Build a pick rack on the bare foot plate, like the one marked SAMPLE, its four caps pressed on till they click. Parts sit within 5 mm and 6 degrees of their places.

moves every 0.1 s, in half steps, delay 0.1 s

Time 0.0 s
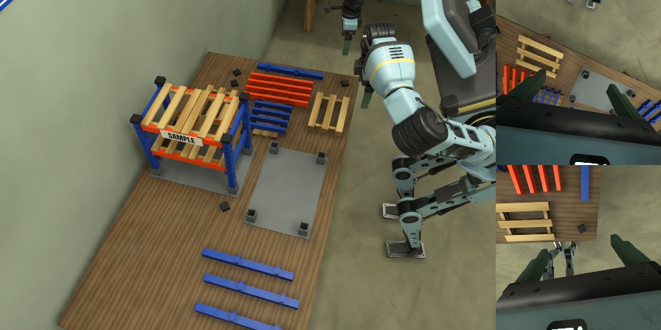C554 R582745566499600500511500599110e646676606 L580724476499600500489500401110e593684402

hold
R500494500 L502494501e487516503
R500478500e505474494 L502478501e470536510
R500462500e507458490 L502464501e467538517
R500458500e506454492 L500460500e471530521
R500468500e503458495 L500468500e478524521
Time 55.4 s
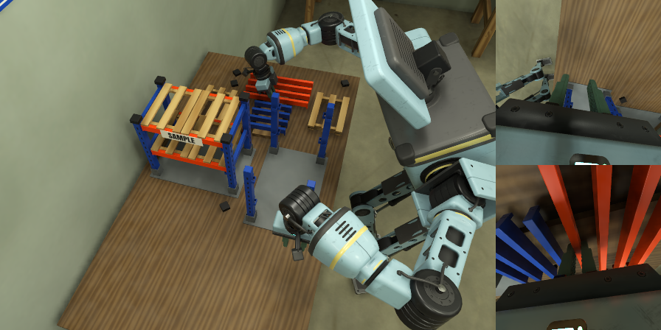C554 R513792541533594491527500596011e568729569 L519745356499600499405500530034e576695306

R499450502
R500446500
R500454500
R500468500e499484502
R500484500
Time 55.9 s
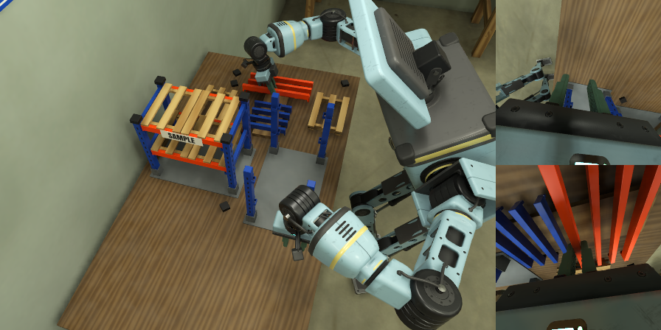C554 R513780541533594491527500596011e568725570 L519745356499600499405500530034e576696306

hold
hold
R501474498
R501444494500498500500
R503414481499492502500
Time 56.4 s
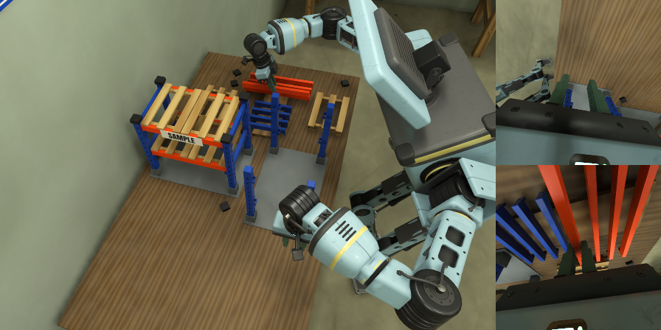C554 R513774541533594491527500596011e568723570 L519745356499600499405500530034e576696306

R505398467498486504500e493468496
R509390455500480504500e486448493
R510392445500476504500e485430490
R512396437498474504500e482424482 Le498506499
R515398431498472504500e481416475 Le502492501
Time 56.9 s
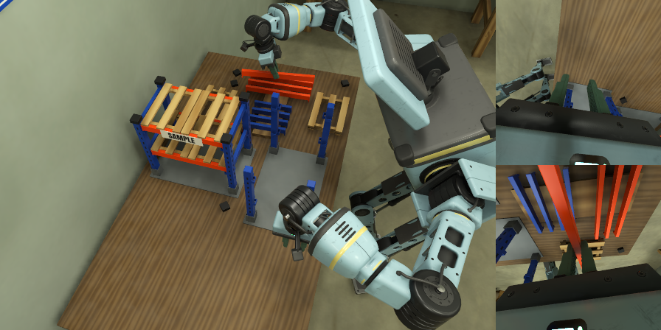C554 R516747529530595496510501599011e565708567 L519745356499600499405500530034e576696306

R515406425498468504500e483410467
R515412422498466504500e482416460
R515410416499464506500e476432454
R517418412500462504500e469446446
R518428406499458502500e468448439
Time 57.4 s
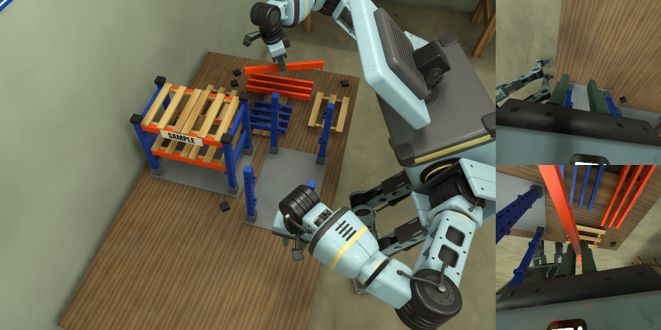C554 R520721508525597504478501597011e558687555 L519744356499600499405500530034e576695306

R518434402501456503500e471440429
R518450393501450503500e468444417
R514468388502448501500e464458408
R500492384503448499500e457476398
R486510385504450497500e455490390
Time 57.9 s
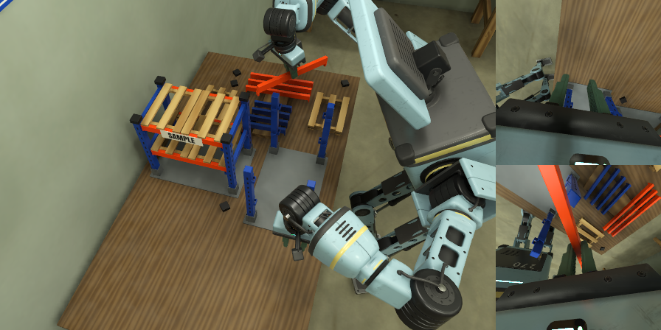C554 R525708482520597516440499580011e551675537 L519745356499600499405500530034e576695306

R473524385504452496500e464490381
R461530391504456496500e474492379
R452538395504460497500e482496375
R450546403504464497500e487512379
R456558422504470497500e484532402
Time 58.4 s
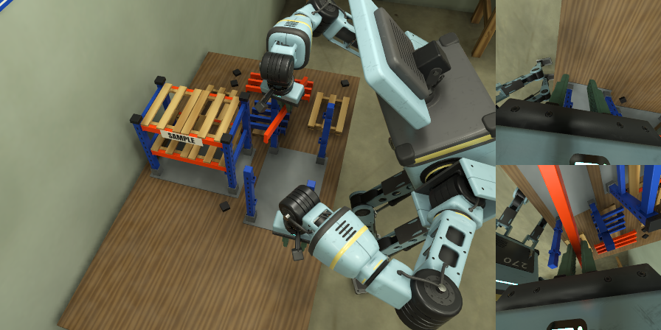C554 R515715448514595529410500544011e541674497 L519745356499600499405500530034e576695306

R465572444502478496500e488534431
R477582475501488498500e492524467
R486584497e488526496
R490582506e485530508
R493584505
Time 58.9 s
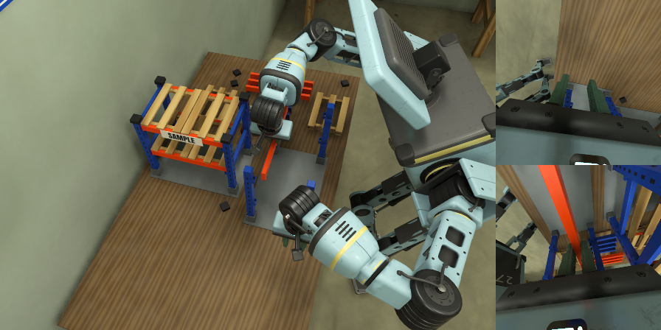C554 R508734438511594532405501530011e539681488 L519745356499600499405500530034e576695306

R492584503
R492582503
R494566504
R496544503e493520496
R498522499e499506497
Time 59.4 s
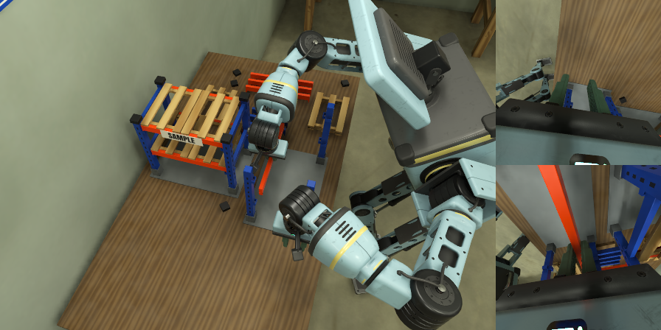C554 R506756439511594532405501531011e534692489 L519745356499600499405500530034e576695306

R500506500e501498498
hold
hold
R496498500501498503500
R490498502
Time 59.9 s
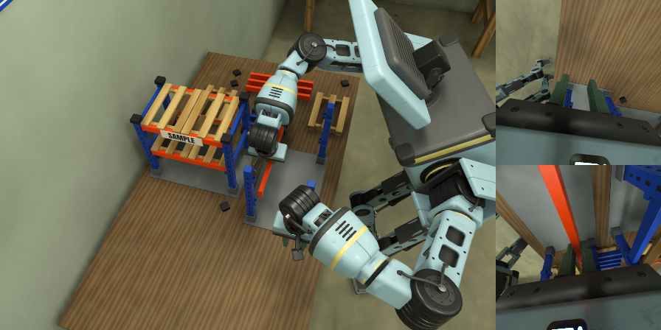C554 R506759439511594532405501530011e534692488 L519745356499600499405500530034e576695306

R487498503501496503500
R487500503502494501500
R489500504500496500500
R493500505500496500500
R495498506
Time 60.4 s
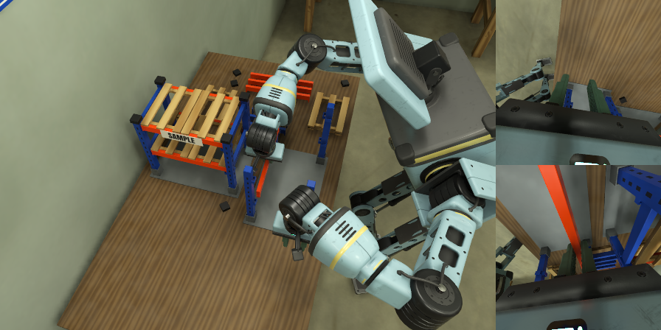C554 R503759440508594533404499527011e534693488 L519745356499600499405500530034e576695306

R495498506500500500500
R493498505500502500500
R491500504500504500500
R489502504500506500500
R488502501500506500500
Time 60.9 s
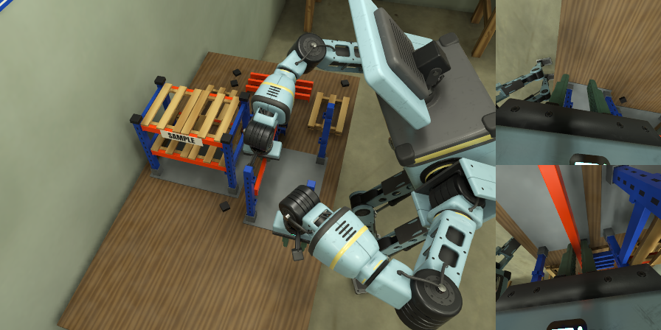C554 R501758441509594533404499528011e534693489 L519745356499600499405500530034e576695306

R491504500
R494506499500502500500
R497510501
R499516502
R500520500
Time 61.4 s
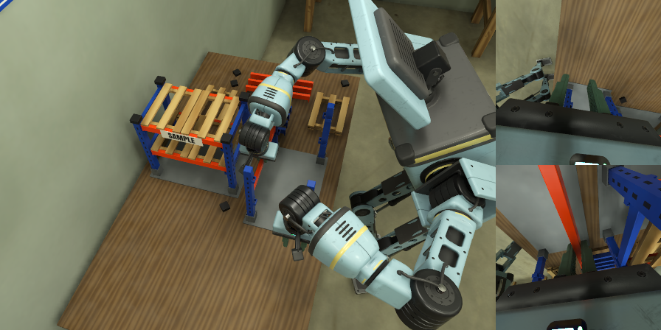C554 R499760441510594533405499531011e533695488 L519745356499600499405500530034e576695306

R500518500
R500510500
hold
hold
R500500500500500500514
